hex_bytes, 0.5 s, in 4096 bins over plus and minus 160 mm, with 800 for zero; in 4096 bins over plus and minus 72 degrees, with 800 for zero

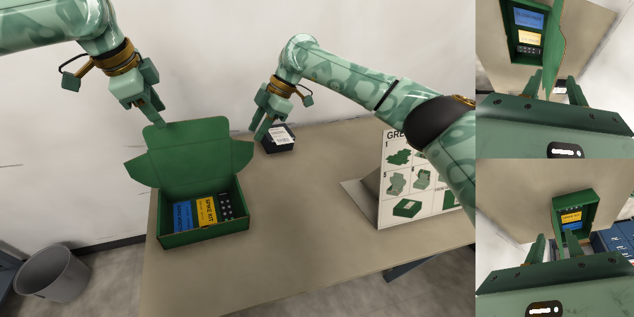R 51 326 461, -41 91 -11, 26 0 -97, 39. L -175 230 391, 20 95 26, -26 -20 95, 47. Base. Camera 569, 0 68 73, 100 0 0

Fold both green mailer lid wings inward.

7FB7FC7FF800800800A537F78168F480F8047FDB4D800800800
